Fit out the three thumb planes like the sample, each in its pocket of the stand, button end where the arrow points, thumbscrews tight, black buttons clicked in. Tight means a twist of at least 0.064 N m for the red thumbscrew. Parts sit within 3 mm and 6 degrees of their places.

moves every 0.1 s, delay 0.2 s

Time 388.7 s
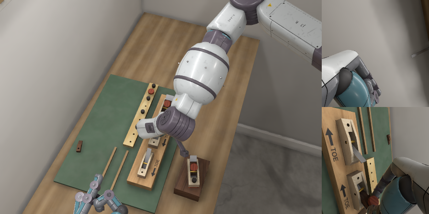C555 R496757412521572566404529500010t522535653i524576655m509556579e568662464 L466676322504482598600501496000t529446600i526440654m508446593e559747198

R499503497
R499504497
R499503498
R499503497
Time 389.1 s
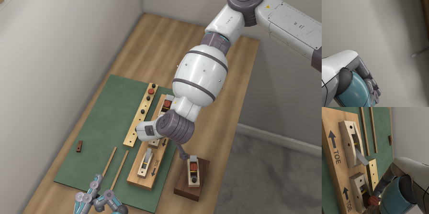C555 R496759411521572566404529500011t522535653i524576655m509556579e566662463 L466676322504482598600501496000t529446600i526440654m508446593e559747198

R499503497
R499503497
R499503498
R499502498
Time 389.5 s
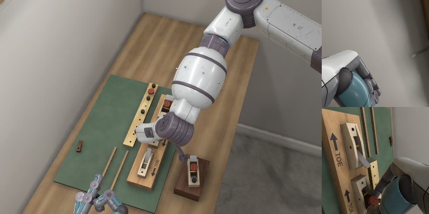C555 R496760409521572566404529500011t522535653i524576655m509556579e565663462 L466676322504482598600501496000t529446600i526440654m508446593e559747198

R500501499
hold
hold
hold
